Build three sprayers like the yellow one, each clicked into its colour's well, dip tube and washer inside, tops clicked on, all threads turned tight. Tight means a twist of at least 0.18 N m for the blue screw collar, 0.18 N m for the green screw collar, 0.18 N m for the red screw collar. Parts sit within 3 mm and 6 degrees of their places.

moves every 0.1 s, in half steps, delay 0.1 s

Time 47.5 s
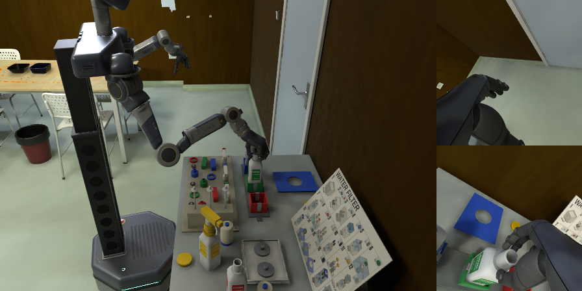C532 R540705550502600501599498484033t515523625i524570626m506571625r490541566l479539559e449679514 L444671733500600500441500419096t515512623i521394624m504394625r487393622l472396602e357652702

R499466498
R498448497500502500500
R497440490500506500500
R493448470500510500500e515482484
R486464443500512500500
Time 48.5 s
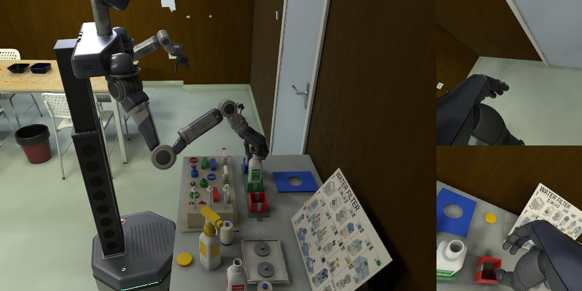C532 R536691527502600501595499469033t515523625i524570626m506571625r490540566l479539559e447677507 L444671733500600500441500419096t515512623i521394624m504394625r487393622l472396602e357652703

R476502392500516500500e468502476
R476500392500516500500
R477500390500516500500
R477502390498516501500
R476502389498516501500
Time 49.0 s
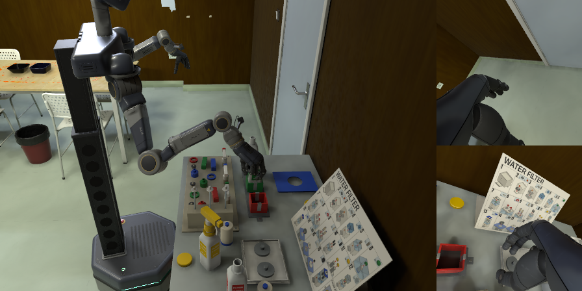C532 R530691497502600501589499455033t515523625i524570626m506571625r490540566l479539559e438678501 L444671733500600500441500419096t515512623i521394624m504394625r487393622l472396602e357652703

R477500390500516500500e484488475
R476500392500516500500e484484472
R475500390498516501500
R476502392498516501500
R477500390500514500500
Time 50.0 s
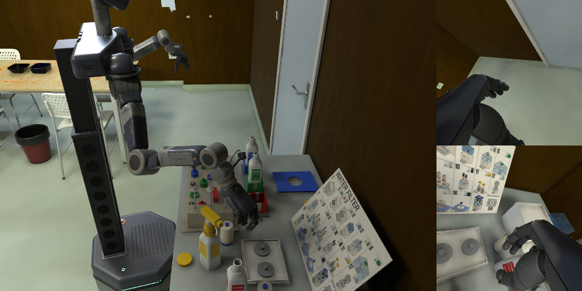C532 R519693437500600501572500430033t515523625i524570626m506571625r490540566l479539559e434668487 L444671732500600500441500419096t515512623i521394624m504394625r487393622l472396602e357652703

R477500400499514498500
R482500414497514500500
R486508436498510501500
R490520463498506501500
R495522484
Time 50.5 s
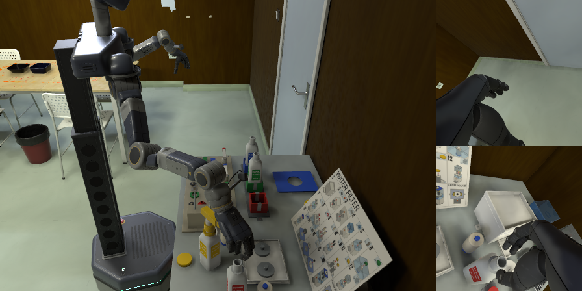C532 R514694412500600501562501422033t515523625i524570626m506571625r490540566l479539559e438657480 L444671732500600500441500419096t515512623i521394624m504394625r487393622l472396602e357652703

R498510494
R499500498499500498500
R498498501
hold
R497506502
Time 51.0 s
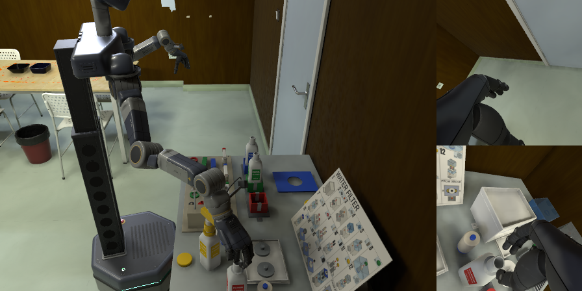C532 R513697409500600500561500421033t515523625i524570626m506571625r490540566l479539559e439657480 L444671732500600500441500419096t515512623i521394624m504394625r487393622l472396602e357652703

R497520502
R497534502
R498540501
R498534501t500507500i500494500m500495500
R498526501
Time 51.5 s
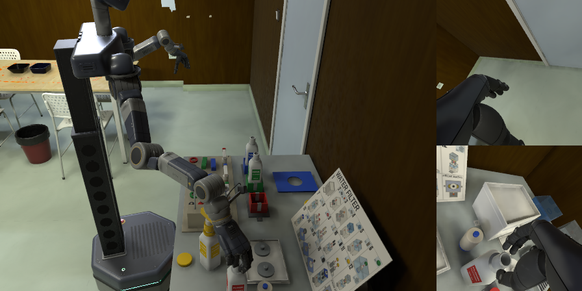C532 R513703409500600500561500421033t515523625i524570626m506571625r490540566l479539559e439659481 L444671732500600500441500419096t515512623i521394624m504394625r487393622l472396602e357652703

R498514501t500507500i500494500m500495500
R497506500t500506500i500494500m500495500
Rt500502499i499498499m500499500
Rt500510497i499495498m500497498r500500499l500500499
Rt501517494i498493497m500494497r500500497l500500497
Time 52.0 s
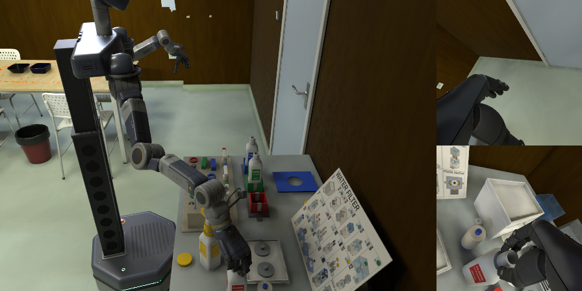C532 R513707409500600500561500421021t515528625i524564626m506565626r490540566l479539559e439659482 L444671733500600500441500419096t515512623i521394624m504394625r487393622l472396602e357652703

R497500500t502522493i498490497m499491497l501500497
Rt502520493r500500497
Rm500491497r500500497l501501498
Ri499489497l501501498
Rt502519494r500500497l500500498
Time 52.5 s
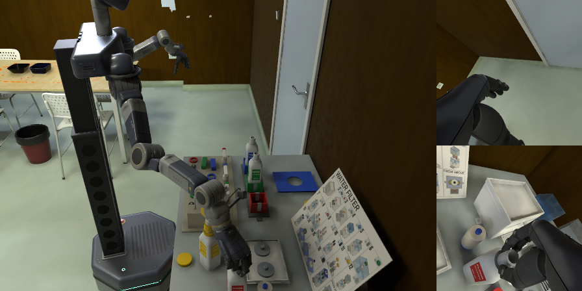C532 R513707409500600500561500421019t515531624i524564625m506565625r491540562l479539556e439660482 L444671732500600500441500419096t515512623i521394624m504394625r487393622l472396602e357652703

Rr500500497l500500498
R497498502t501516495i498491497m499493497l500500498
Rt501513496i498493498m499494498r499501498l500501498
hold
R498498501r500501498l500501499
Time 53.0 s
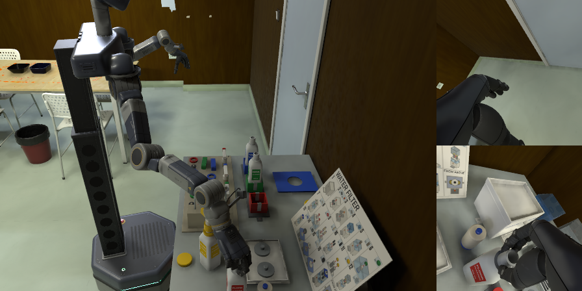C532 R513707410500600500561500421019t515530624i524564625m506565625r490540558l479540552e438660482 L444671732500600500441500419096t515512623i521394624m504394625r487393622l472396602e357652703

Rt501514496r500501499l500501499
R498496501
R498482501
R497464500r500502499
R497440500e495484486
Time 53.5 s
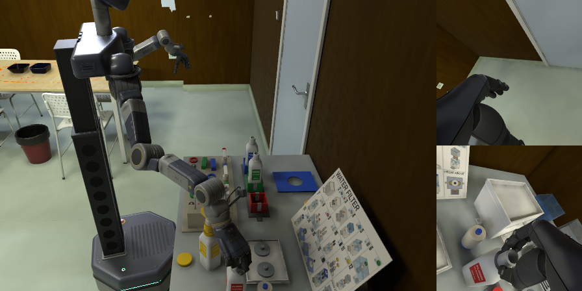C532 R513705410500600500561500421019t515530624i524564625m506565625r490541557l478541551e438660482 L444671732500600500441500419096t515512623i521394624m504394625r487393622l472396602e357652703

R497424500e494476482
R498414501
R498412501
R497412500
R498414501
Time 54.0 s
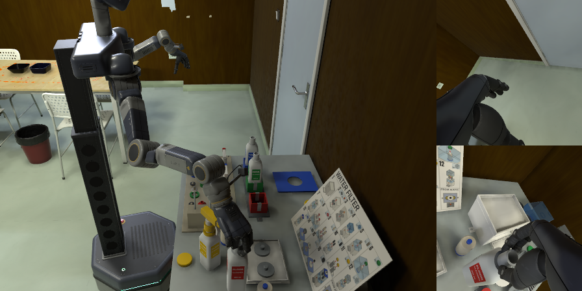C532 R513684410500600500561500421019t515530624i524564625m506565625r490543556l478541551e438654478 L444671732500600500441500419096t515512623i521394624m504394625r487393622l472396602e357652703

R498420501
R499432506
R502456523499500498500
R507480544
R511500566499500498500t501515495i499492497m500493497e489536513
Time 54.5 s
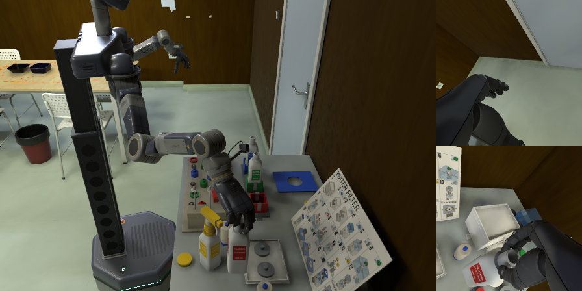C532 R514667413501600499561499421019t515530624i524564625m506565625r490543556l478541551e440647475 L444671732500600500441500419096t515512623i521394624m504394625r487393622l472396602e357652703

R518508586498500497500e488544518
R519512598498500497500t501516495i499491497
R520512602498500497500t501518495m500492497
R521514604498500497500t501519494i498490497m500491497
R521514604498498497500
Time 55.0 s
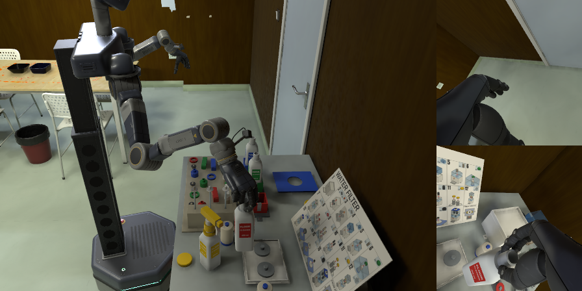C532 R519670438504600496561495421019t515530624i524563625m506564625r490543556l478541551e437659481 L444671732500600500441500419096t515512623i521394624m504394625r487393622l472396602e357652703

R520514602498498497500e506532528
R520514602498500497500e509526526
R520512602498500497500e514524529
R521512604e518520532
R521514604498500497500e519516530
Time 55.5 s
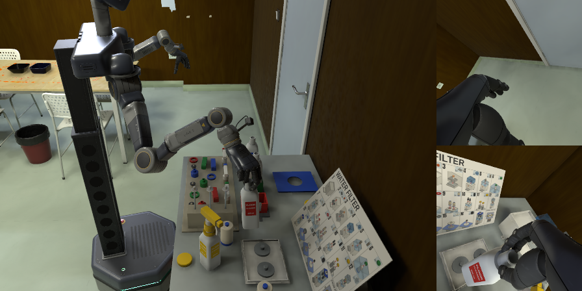C532 R525674466507600493561491422019t515530624i524563625m506564625r490543556l478541551e439669490 L444671732500600500441500419096t515512623i521394624m504394625r487393622l472396602e357652703

R521514601t501513496i499493498m500494497
R521514601498500497500t501515496i499492498m500493497
R520514602498498497500t501517495i498491498m500492497
R520514602498498497500t501513496i498493498m500494498
R521512601498500497500t501514496i498492498e534500530
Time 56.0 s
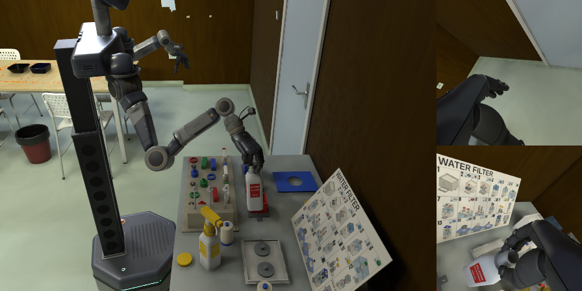C532 R531678494510599491561487422019t515530624i524564625m506565625r490543556l478541551e445673499 L444671733500600500441500419096t515512623i521394624m504394625r487393622l472396602e357652703

R520514599498500497500e537496530
R519516595e536498533
R516524580499500498500t501516495m500493497e526502533
R511532559498500497500
R503538532i499491497
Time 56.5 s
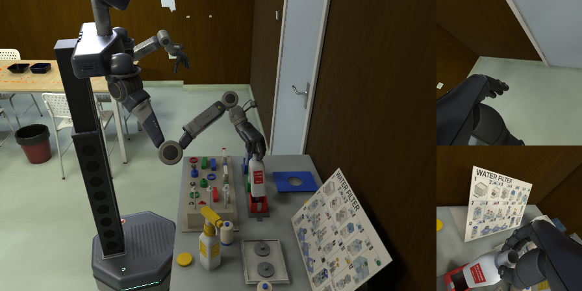C532 R536683519512599488561483422019t515530624i524564626m506565625r490543556l478541551e454673508 L444671733500600500441500419096t515512623i521394624m504394625r487393622l472396602e357652703

R501534512
R498520501t500513497i499492498m500494498
R499506498i499493498
Rt501514496
hold
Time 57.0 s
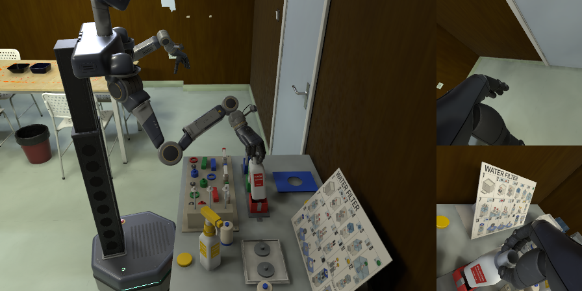C532 R537689522513598488561483423019t514530625i524563625m506565625r490543556l478541551e453676511 L444671733500600500441500419096t515512623i521394624m504394625r487393622l472396602e357652703

hold
hold
R498498497
hold
R498498497
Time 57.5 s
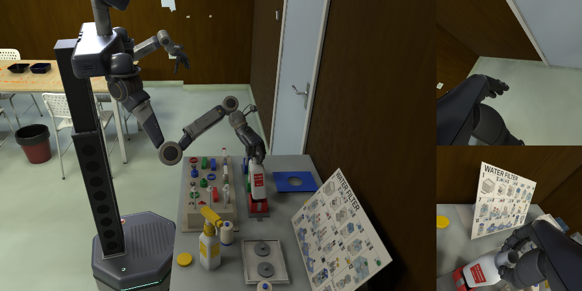C532 R537689522513598488561483423019t515530624i524563625m506565625r490543556l478541551e453676511 L444671733500600500441500419096t515512623i521394624m504394625r487393622l472396602e357652703

hold
hold
hold
R497510500499500498500
R496520501499502498500
R491518504500502497500
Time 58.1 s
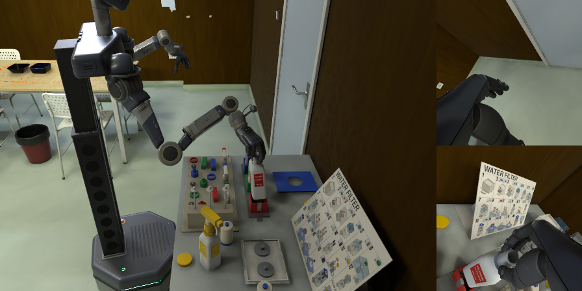C532 R537690522513598488561482423019t515530624i524563625m506565625r490543556l478541551e452676511 L444671733500600500441500419096t515512623i521394624m504394625r487393622l472396602e357652703

R489510508
R494508502501500502500
R501510494504500505500
R511512487507500507500
R515512484509500509500
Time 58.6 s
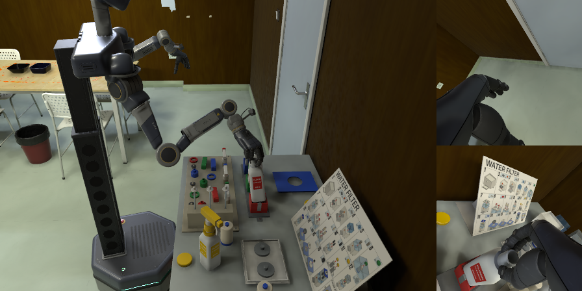C532 R536694523513599489560483422019t515530624i524563625m506565625r490543556l478541551e450678512 L444671733500600500441500419096t515512623i521394624m504394625r487393622l472396602e357652703

R509508489506500505500
hold
hold
hold
R513514483507500507500
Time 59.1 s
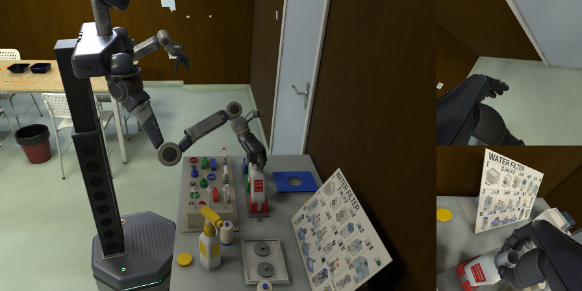C532 R538696521509599493561489421019t515530624i524563625m506565625r490543556l478541551e452677511 L444671733500600500441500419096t515512623i521394624m504394625r487393622l472396602e357652703

R528530470513500515500
R521538478511500512500t502514496i498492498
R506540491t502516495i498491497m500492497e496502498
R497536500t502517495i498490497
R493530500
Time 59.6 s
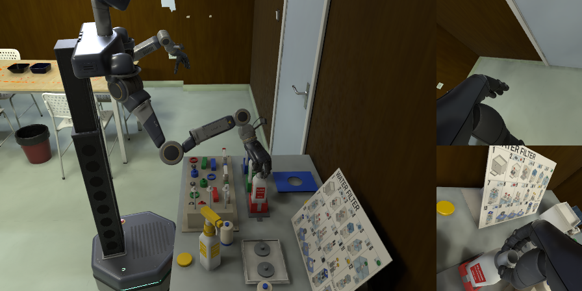C532 R542704517501600500561499421019t515530624i524564626m506565625r490543556l478541551e454675511 L444671732500600500441500419096t515512623i521394624m504394625r487393622l472396602e357652703

R493534500t502519494m500492497
R493542500i498490497
R494542499501500504500t502520493
Rt501515495i499492498m500494498
R494530499t501505499i500497499m500498499
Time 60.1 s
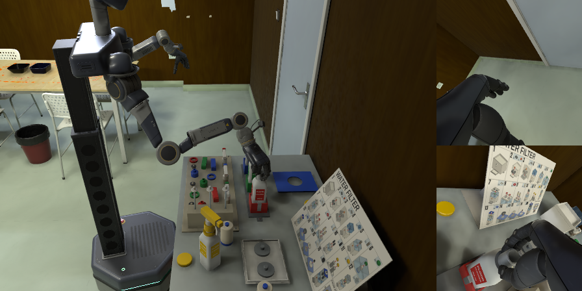C532 R542706517505600499561496421019t515530624i523563625m506564624r490543556l478541551e452676511 L443671733500600500441500419096t515512623i521394624m504394625r487393622l472396602e357652703

R496518498t500499500i500501500m500501500
R497506500t500498500i500502500m500502500
R497496500t500497500i500504500m500503500
R497494500t500496500i500505501m500504500
Rt500495501i500506501m500505501r500498504l500500503
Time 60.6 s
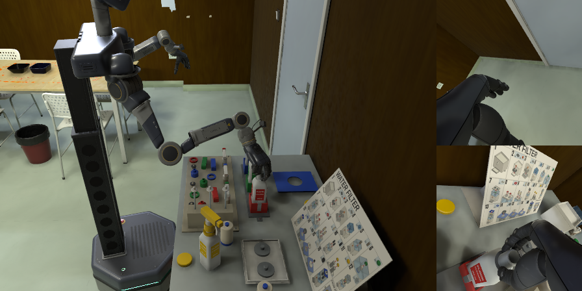C532 R542706517502600499561499421024t515527624i524565625m506567624r490543556l478541551e453676511 L444671733500600500441500419096t515512623i521394624m504394625r487393622l472396602e357652703

Rt500497500m500503501l500499503
Ri500502500r500498507l501498506
R499494498r500500504
R499478498r500500504l500500503
R499458498500498500500t500504500i500495500m500496500r500499504l500500503
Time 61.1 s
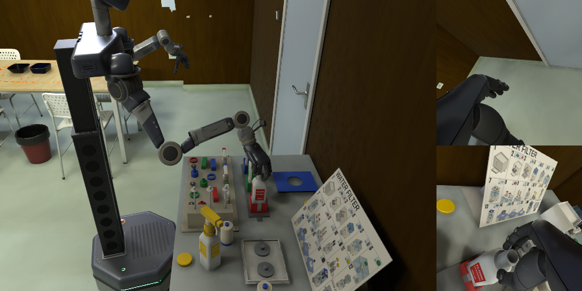C532 R541705517501600499561499421032t515523624i524571625m506571625r490541563l479539557e453676511 L444671733500600500441500419096t515512623i521394624m504394625r487393622l472396602e357652703

R495448496500488500500e507484483
R491448494500476500500t500504500i500495500m500495500e497488475
R482456488500466500500t500503500i500496500m500495500e482498471
R472468481500460500500t500503500
R451482466501452502500t500504499i500497499m500498499r500501499
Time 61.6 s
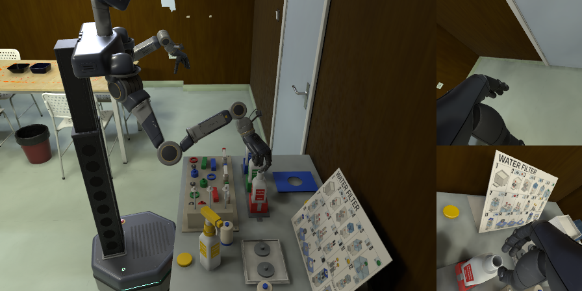C532 R540693516502600499573498432022t515528624i524565625m506565625r490540566l479539560e453673506 L444671733500600500441500419096t515512623i521394624m504394625r487393622l472396602e357652703

R433492455501444502500t500502500i500499500m500499500
R421498449501440502500t500504499i500498499m500498499
R417498447498438501500t501510498i499495499m500495499r500500497l500500498e409522480
R418498445498436501500t500501500i500499500m500499500r499500500l500499500
R422498447500438503500t500496501i500503501m500502501
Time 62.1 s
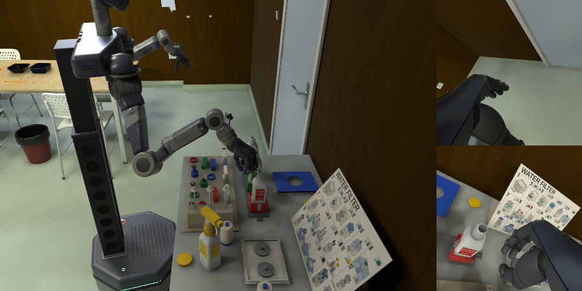C532 R522690505501600500597499477012t515534623i524561624m506561624r490541565l479540559e431680499 L444671732500600500441500419096t515512623i521394624m504394625r487393622l472396602e357652703

R433500455501446502500t499494502r500500502l500500501
R447504464500456500500
R466516477498472501500
R481524487500486503500
R491516494
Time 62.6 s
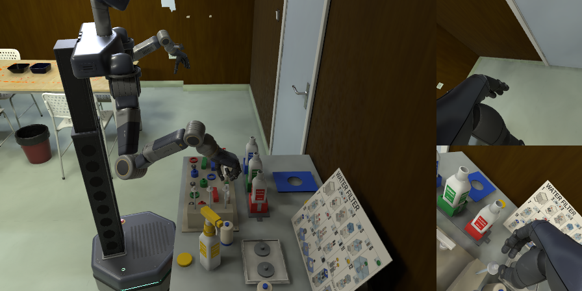C532 R507691494501600500598499522018t515530625i524563625m506563625r490540566l478539560e418682498 L444671732500600500441500419096t515512623i521394624m504394625r487393622l472396602e357652703

hold
hold
hold
R499500498
R499508498
R499524498e498514524
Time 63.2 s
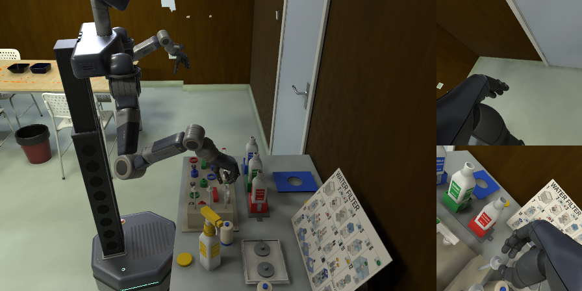C532 R506693493500600500597500524018t515530625i524563625m506563625r490540566l478539560e417682498 L444671733500600500441500419096t515512623i521394624m504394625r487393622l472396602e357652703

R497534500t500506500i500495500m500495500e499520533
R497530500
R499520498t500506500i500494500m500495500
R499508498t500506500i500494500m500495500
Rt500505500i500495500m500495500
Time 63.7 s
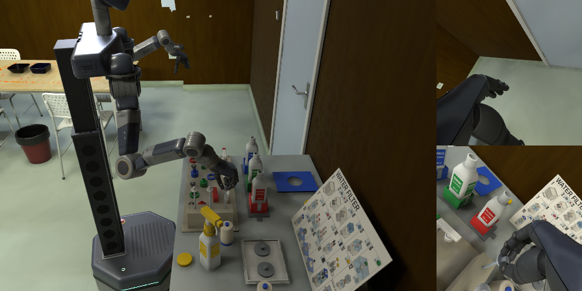C532 R506700493500600500597500524006t515536625i524557626m506558625r490540566l478539560e417685503 L444671733500600500441500419096t515512623i521394624m504394625r487393622l472396602e357652703

Rt500500499i500494500m500495500
Rt500505498i500498499m500499499
Rt501510496i499497498m500498498r500500498l501500498
Ri499499499r500500497
Ri499498499l501500497
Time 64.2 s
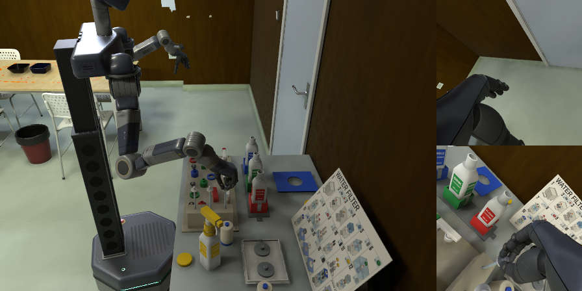C532 R506700493500600500597500524002t515538624i524554625m506555625r490540565l479539559e417685504 L444671733500600500441500419096t515512623i521394624m504394625r487393622l472396602e357652703

Rt501508498i499497499m500497499r500500497
R499492498r500500497l500500498
R499476498r500500497l500500498
R499450498
R496428498r500501497l500501498
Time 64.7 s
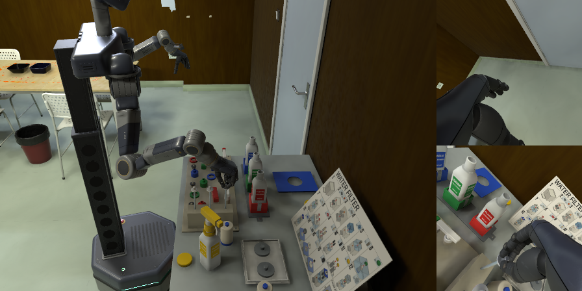C532 R506697493500600500597500524001t515539624i524555626m507555625r490540560l479539555e417685502 L444671733500600500441500419096t515512623i521394624m504394625r487393622l472396602e357652703

R497414500
R498408501
R504416512m499496498r499501499l500501499e532458455
R513428532502498499500e534462465
R524444557e542470479
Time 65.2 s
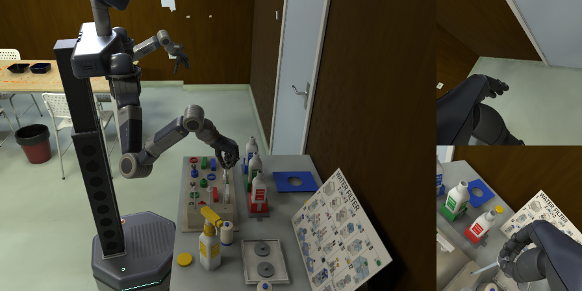C532 R506674495500600500597500524001t515539624i524555626m506555625r490542558l478541553e425676491 L444671732500600500441500419096t515512623i521394624m504394625r487393622l472396602e357652703

R533460580500498500500
R538470593499496498500
R540472597
R539470598502496499500
R539470598
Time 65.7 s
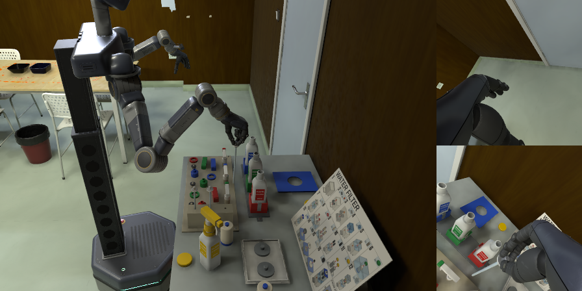C532 R516664519501600499596500527001t515539624i524555626m506555625r490542558l478541553e440669490 L444671733500600500441500419096t515512623i521394624m504394625r487393622l472396602e357652703

R539470595499498498500e572462517
R539470595499498498500e571460523
R540470597500496497500e571460533
R540472597
R540470597502498499500
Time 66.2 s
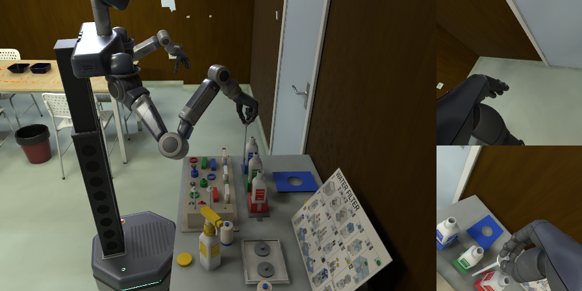C532 R528656546501600499596499529001t515539624i524555626m506555625r490542558l478541553e459658496 L444671733500600500441500419096t515512623i521394624m504394625r487393622l472396602e357652703

R538470596500498500500i499495498m500497499
R538470593499496498500
R538472593500496497500
R534474584e543458556
R528478569500498497500
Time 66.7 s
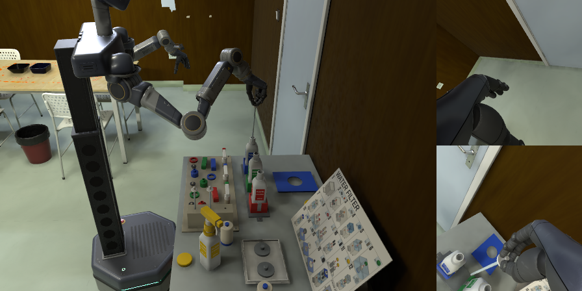C532 R539648572502600499595499532001t515539624i524555625m506555625r490542558l478541553e476647512 L444671733500600500441500419096t515512623i521394624m504394625r487393622l472396602e357652702

R520492548
R510510527
R504518512
hold
hold
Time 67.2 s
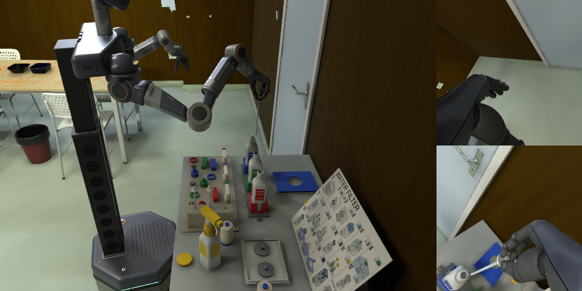C532 R543649583502600499594498533001t515539624i524555625m506555625r490542558l478541553e481642521 L444671733500600500441500419096t515512623i521394624m504394625r487393622l472396602e357652703

hold
hold
R487504502503500498500
R475510506505500496500
R478518504
R487528502503500500500
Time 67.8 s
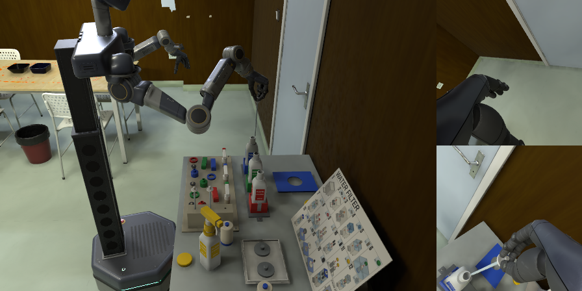C532 R541650584504600501594496533001t515539624i524555625m506555625r490542558l478541553e480645520 L444671733500600500441500419096t515512623i521394624m504394625r487393622l472396602e357652703

R493544500
R499558498
R500574497e476540490
R498586497e470546490
R498592497e467550492
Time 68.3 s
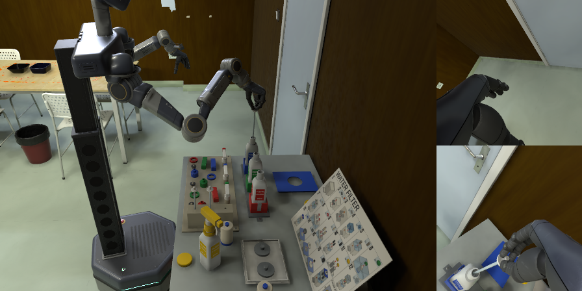C532 R539664584503600502594496533001t515539624i524555625m506555625r490542558l478541553e475654518 L444671733500600500441500419096t515512623i521394624m504394625r487393622l472396602e357652703

R499592498e466548497
R499586498e467542499
R497580500e470536499
R498564497
R498546497
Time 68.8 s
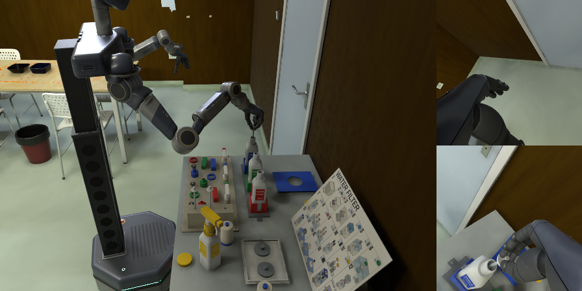C532 R539688584503600502594496533001t515539624i524555625m506555625r490542558l478541553e466666517 L444671733500600500441500419096t515512623i521394624m504394625r487393622l472396602e357652702

R499534498
R499524498t501505499i499496499m500498499
Rt500502500i500499500m500499500
Rt500499500i500501500m500501500
Rt500498500i500502500m500503500
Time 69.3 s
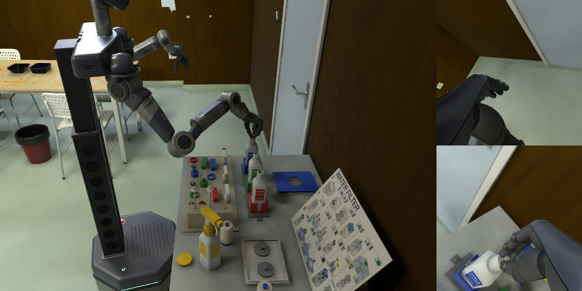C532 R539697584504600502594496533001t515538625i524555626m506555625r490542558l478541553e463670517 L444671733500600500441500419096t515512623i521394624m504394625r487393622l472396602e357652702

Rt500497500i500503500m500504500
Rt500496500i500504500m500505500
Rt500494500i500507500m500506500r500500502l500499502
Ri500505500l501498503
Rr500499506l500499502
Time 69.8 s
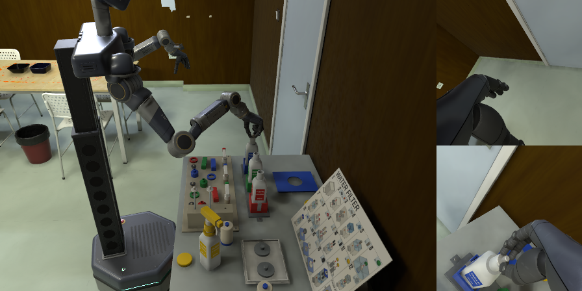C532 R539697584504600502594496532012t514534625i524560626m506561625r490542558l478541553e463670517 L444671733500600500441500419096t515512623i521394624m504394625r487393622l472396602e357652702

Rl500500502
R498490497r500499505l500500502
R498470497r500500502
R495454489r500500502l501500502
R485452476
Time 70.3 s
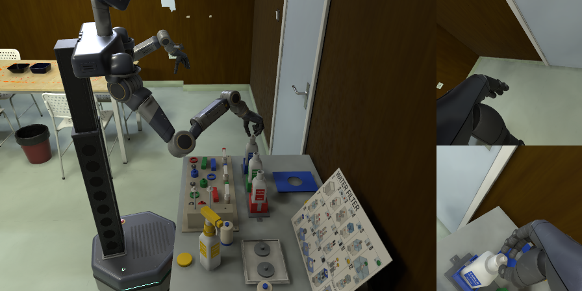C532 R539694584504600502594496532017t514531625i524563626m506563625r490540565l478540557e464669517 L444671733500600500441500419096t515512623i521394624m504394625r487393622l472396602e357652702

R476464456m501500500l500500502
R464482433498498501500l500500501e467510457
R455496414e449520450
R450502408l501499501e437526454
R450504410e432528460
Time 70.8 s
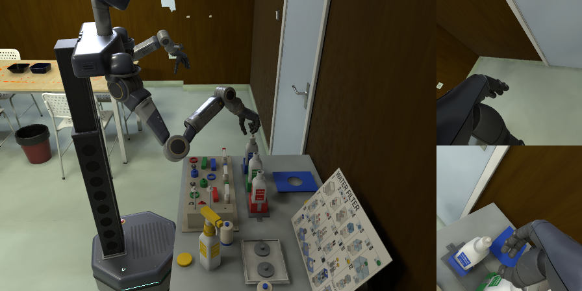C532 R532687570504600501594496533017t514531625i524563626m507563625r490541566l478540559e457671508 L444671733500600500441500419096t515512623i521394624m504394625r487393622l472396602e357652702

R452504409500500503500e431524466
R452504409e431522473
R452502409e429522480
R449502409e429520484
R449504409500500503500e433516489
